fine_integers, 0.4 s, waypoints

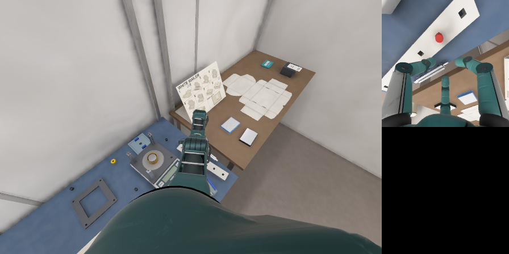R 512 -199 67, 11 -12 -99, 82 -54 16, 47, tips 0 -32 152, 28 16 153, -27 16 153. Base. Camera 100 -23 875, 56 -18 -81, -30 -95 0
51170,-19873,6733,26296,14109,591,4688,0,-3160,15241,2769,1599,15282,-2740,1582,15283,0,0,0

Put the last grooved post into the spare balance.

50988,-20444,6533,29424,5388,-208,4691,0,-3192,15248,2802,1563,15277,-2748,1545,15288,35,0,-10
